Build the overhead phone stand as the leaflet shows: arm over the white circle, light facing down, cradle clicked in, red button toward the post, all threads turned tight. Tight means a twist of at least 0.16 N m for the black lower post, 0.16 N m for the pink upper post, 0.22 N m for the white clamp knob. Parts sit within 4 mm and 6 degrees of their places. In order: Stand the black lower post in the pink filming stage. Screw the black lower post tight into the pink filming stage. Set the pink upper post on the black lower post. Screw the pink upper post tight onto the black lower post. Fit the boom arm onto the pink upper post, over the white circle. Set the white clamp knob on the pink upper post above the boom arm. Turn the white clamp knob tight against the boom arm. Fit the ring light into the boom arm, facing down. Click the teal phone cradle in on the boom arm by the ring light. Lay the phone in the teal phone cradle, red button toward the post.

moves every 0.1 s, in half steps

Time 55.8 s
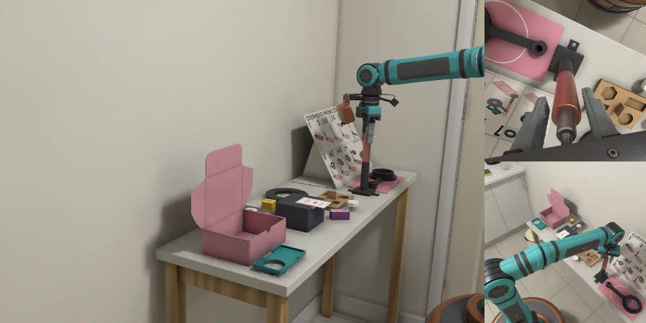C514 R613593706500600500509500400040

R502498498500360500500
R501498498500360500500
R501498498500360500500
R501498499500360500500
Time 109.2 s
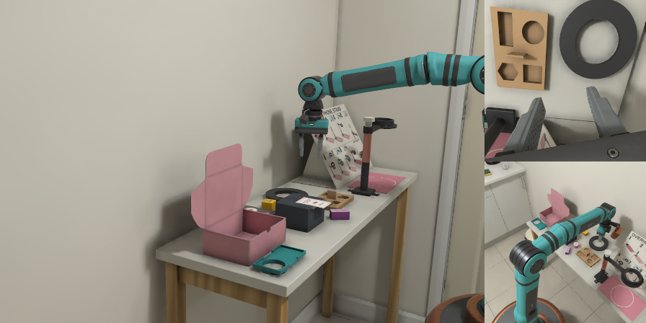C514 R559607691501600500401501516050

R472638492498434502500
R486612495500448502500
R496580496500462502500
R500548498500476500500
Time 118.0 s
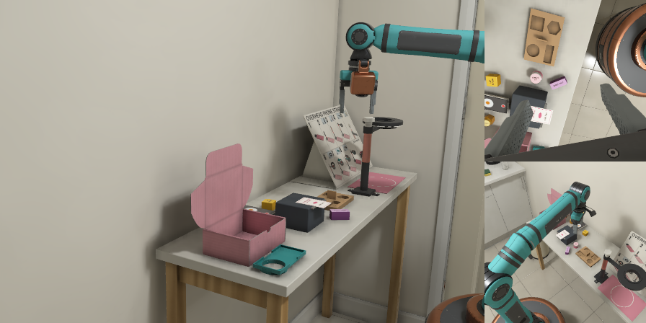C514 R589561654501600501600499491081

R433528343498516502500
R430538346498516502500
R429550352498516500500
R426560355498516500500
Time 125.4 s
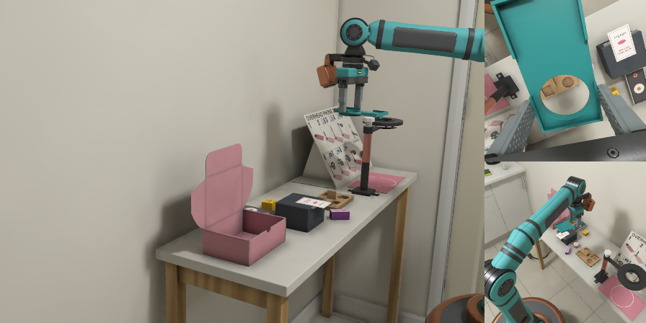C514 R585557652500600499428499431074

R588484654501560499500
R588494654501560498500
R587502654501558498500
R587508655503560499500
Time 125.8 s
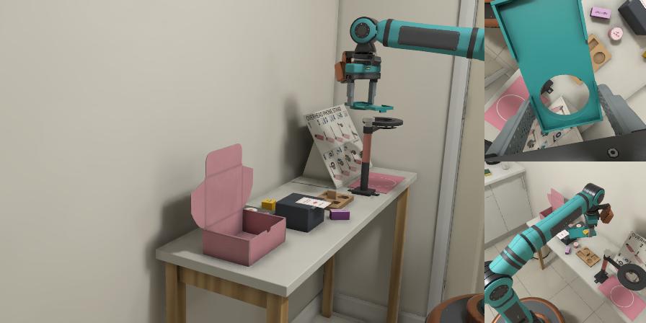C514 R599556676500600499409499458074

R589510656503558499500
R589510656503558499500
R589510656503558499500
R587510656502558499500
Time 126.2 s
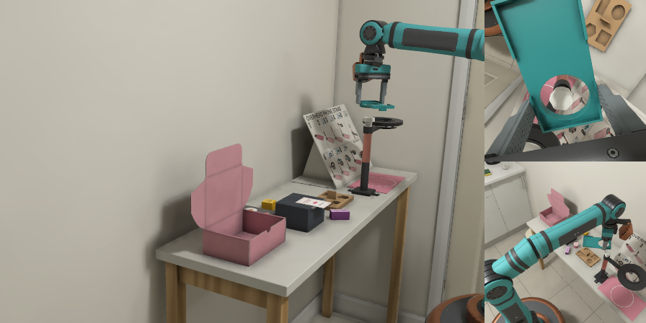C514 R612558701499600499401499489074

R586512656502560498500
R586516654502560498500
R587524653502562498500
R584534648502564498500
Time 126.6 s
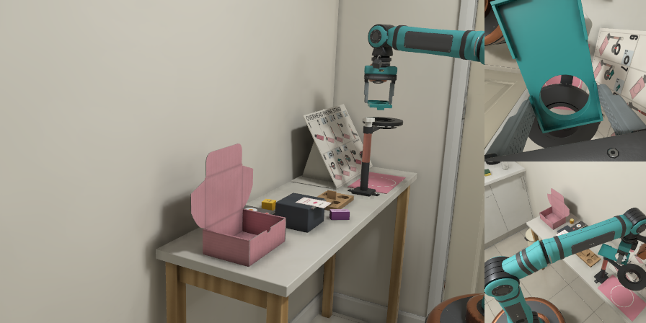C514 R626561725500600500403500523074

R573546629502560500500
R558558602500554500500
R538558565500540500500
R519550535502526499500
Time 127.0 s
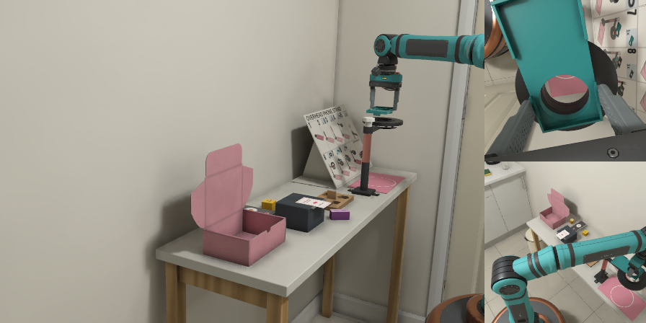C514 R635570741499600499413500550074

R507532512502512499500
hold
hold
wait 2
R500502500500502500500
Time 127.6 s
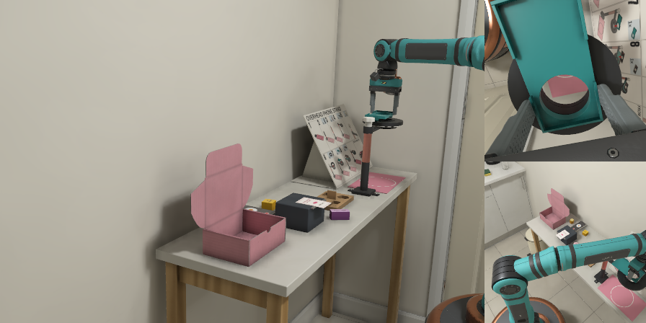C514 R635573742500600500415500552074

R501506502500504500500
R501514502
R500516500
R502518499
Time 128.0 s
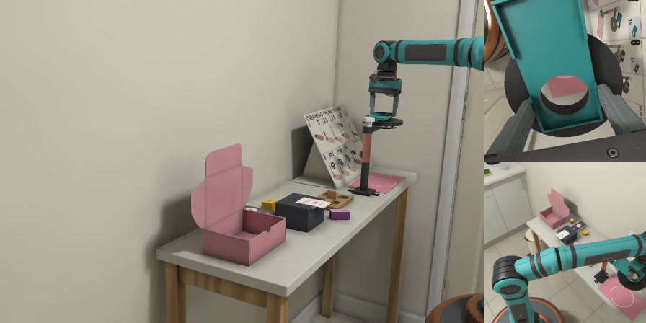C514 R635574742500600500416500554074

R501516497
R501516497
R501514497
R502516499
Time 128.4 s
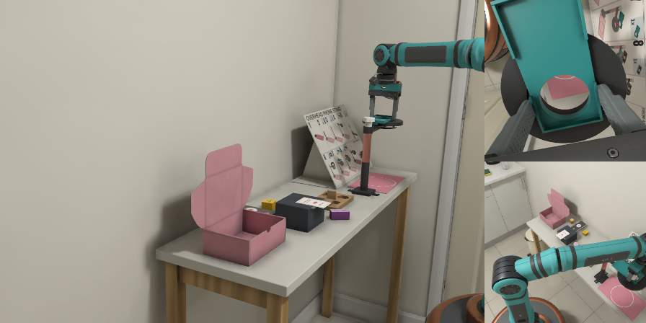C514 R635577742500600500416500554074

R502522499
R500528500
R500530500
R499530498
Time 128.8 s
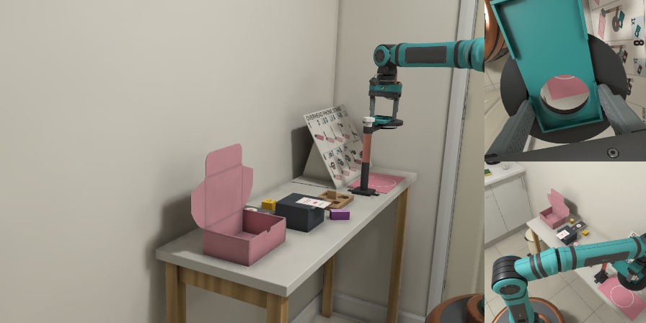C514 R635578742500600501416499554074

hold
R499528498
R499526498
R499522498
R499516498
R499508498
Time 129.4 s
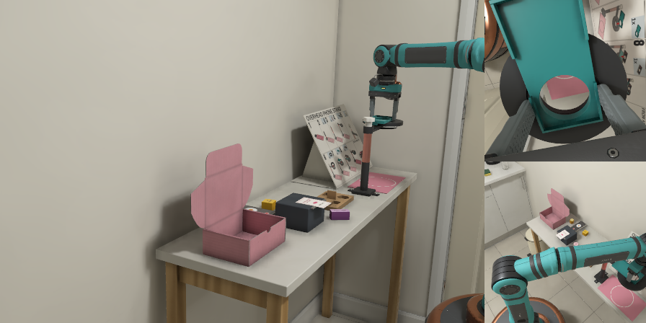C514 R635578742500600501416500554074

R501500497
R501494497
R502490499
R502490499
R502490499
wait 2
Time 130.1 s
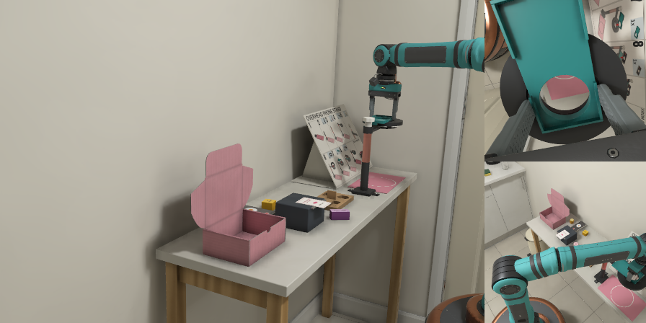C514 R635577742500600501415500553074

R502494499500502500516
hold
R502484499
R501472497497498499494
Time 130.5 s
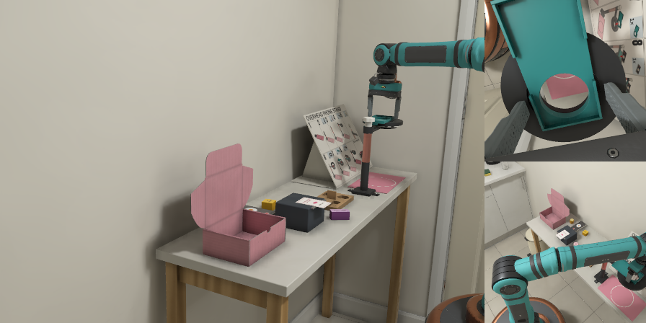C514 R635576742500600501416500554088

R492452491499480498500
R480438480500456500500
R452434456500426500500
R426436433500402500500
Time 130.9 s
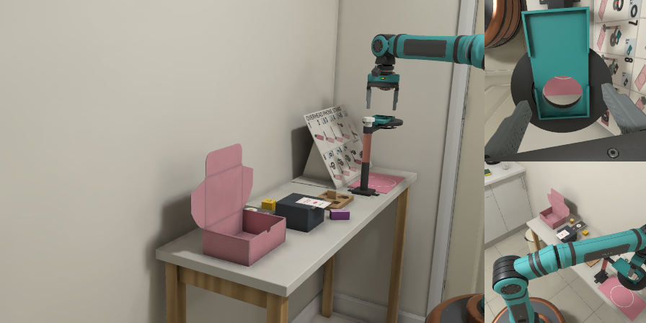C514 R631567739500600500405500531084

R400446413500386500500
R382458399500380500500
R373468392498378502500
R369476388498380502500
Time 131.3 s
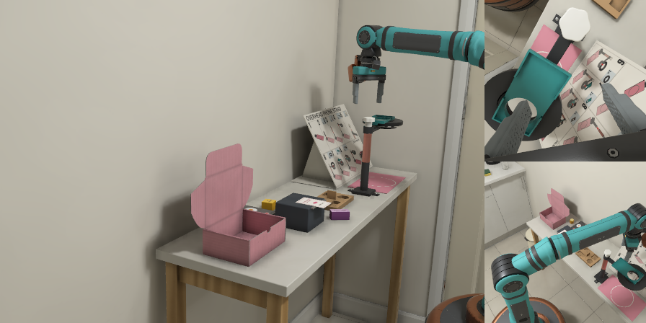C514 R613561723501600500406501467084

R368480387498380501500
R369484386499382502500
R369494386499380502500
R369506385499380501500
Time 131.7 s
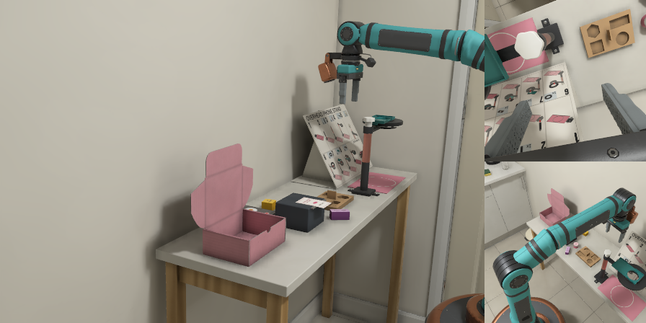C514 R592558706500600500446501416084

R369520388498378501500
R372532389498376501500
R374548392498374501500
R378562394498374500500
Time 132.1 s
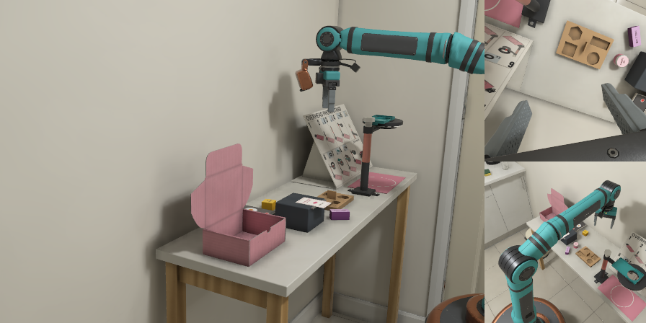C514 R571564688501600500512500401084

R383576398498376502500
R390590403498376502500
R394600408499380502500
R399610412499380502500
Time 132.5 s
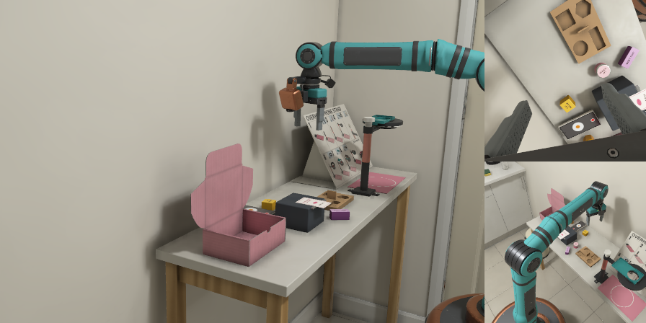C514 R553578673501600501572500430084

R401614416499382502500
R403614417498384501500
R404614417498384501500
R404614415498384501500
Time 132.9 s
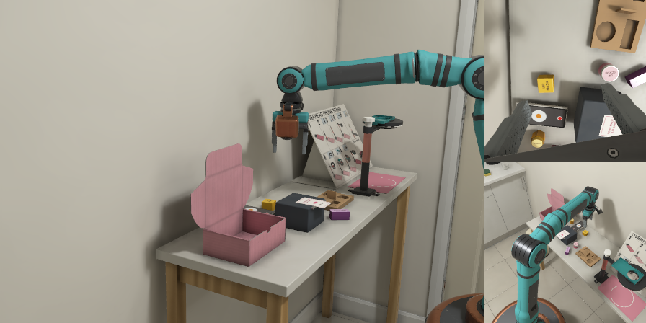C514 R539594662500600500598500480084

R405614415498384500500
R405614416500384500500
R407610418500386500500
R410604422499392502500
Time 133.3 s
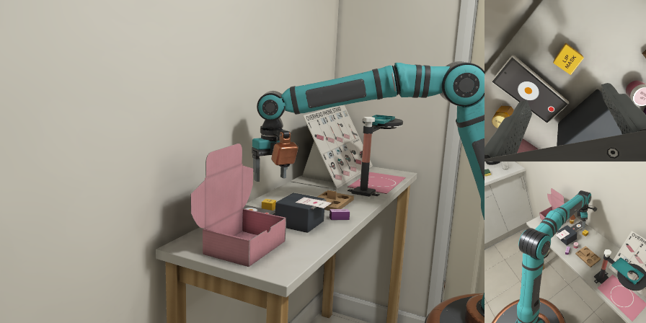C514 R522615647501600501587499549084

R421590432499404502500
R435576442499420502500
R454554459499442501500
R470536470500460500500
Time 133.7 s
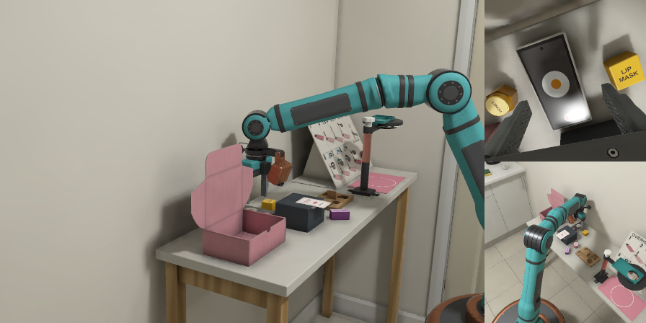C514 R511627638500600500558500581084

R484518485
R494506492500490500500
hold
hold
hold
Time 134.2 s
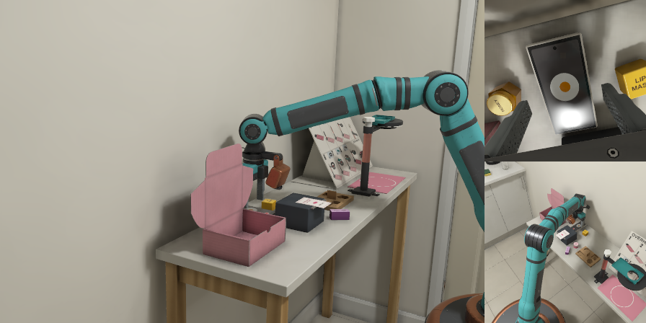C514 R510629636500600500552500585084

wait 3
R503496501
hold
hold
R503502501
R504510500
R504524500
R504534500
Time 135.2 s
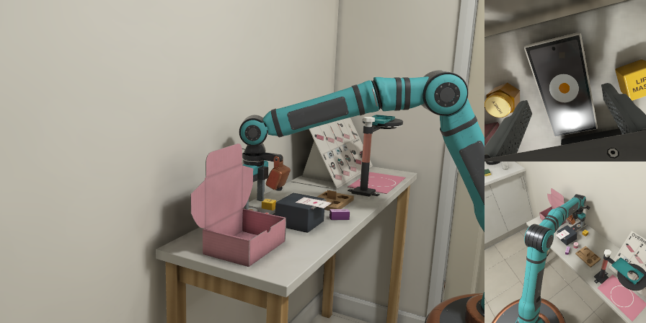C514 R510631637500600500552500585084

R504534500
R503526501
R503514501
R503506501500500500476
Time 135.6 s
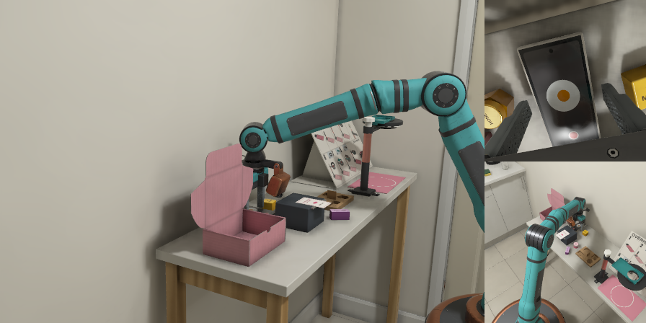C514 R510636637500600500552500585084

hold
R502498499
hold
R502494499500500500490
R502484499500500500490
